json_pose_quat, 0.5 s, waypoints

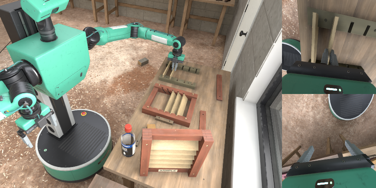R 313 -338 205, 0 0 -100, 0 100 0, 110. L 537 595 48, 0 0 -100, 99 13 0, 8. Base. Camera 866 -566 859, -34 66 -67, 87 48 4
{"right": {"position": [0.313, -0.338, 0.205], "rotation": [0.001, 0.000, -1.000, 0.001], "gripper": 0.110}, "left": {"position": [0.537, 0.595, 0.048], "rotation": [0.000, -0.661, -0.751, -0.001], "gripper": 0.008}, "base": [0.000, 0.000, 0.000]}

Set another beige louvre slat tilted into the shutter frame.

{"right": {"rotation": [0.002, 0.000, -1.000, 0.000]}, "left": {"position": [0.537, 0.542, 0.111], "rotation": [-0.021, -0.657, -0.753, -0.035], "gripper": 0.000}}
